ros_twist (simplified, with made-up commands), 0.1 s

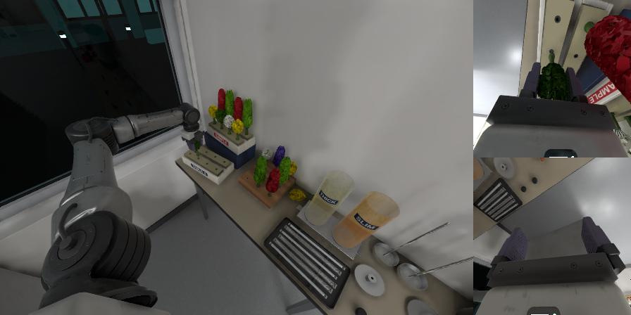R 550 -203 401, 0 0 -100, 0 -100 0, 94. L 271 730 154, 0 0 -100, 87 49 0, 39. Base. Head 66 45. Camera 194 75 698, 29 65 -71, 91 -41 0

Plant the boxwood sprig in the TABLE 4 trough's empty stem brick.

right_twist: {linear: {x: 0.000, y: 0.000, z: 0.000}, angular: {x: 0.00, y: 0.00, z: 0.00}}
right_gripper: {position: 0.094}
left_twist: {linear: {x: 0.001, y: 0.000, z: -0.063}, angular: {x: 0.00, y: 0.00, z: 0.00}}
left_gripper: {position: 0.031}
cmd_vel: {linear: {x: 0.000, y: 0.000}, angular: {z: 0.00}}
head: {pan: 0.00, tilt: 0.00}
